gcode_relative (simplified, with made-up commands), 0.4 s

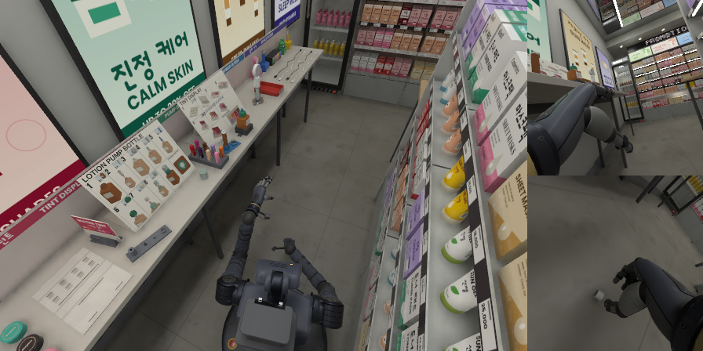R 566 19 88, 0 -2 -100, 98 21 0, 23, tips 15 21 124, 15 73 125, 6 44 74, -10 40 66, -21 39 59. L 611 132 666, 82 -41 -41, -50 -16 -85, 96, tips 15 12 123, 21 -106 124, 4 -106 125, -13 -107 122, -28 -104 102. Base. Camera -287 -52 1731, 67 17 -72, 21 -98 -3

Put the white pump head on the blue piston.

T1 G91 G1 X0.3 Y0.3 Z-19.9 A-13.2 B-3.6 C-0.1 S21.7
T1 M100 (thumb) 0.1 -3.1 1.5
T1 M100 (index) 0.1 3.3 1.5
T1 M100 (middle) 0.3 -0.1 0.7
T1 M100 (ring) 0.1 0.2 0.6
T1 M100 (little) 0.1 -0.2 1.2
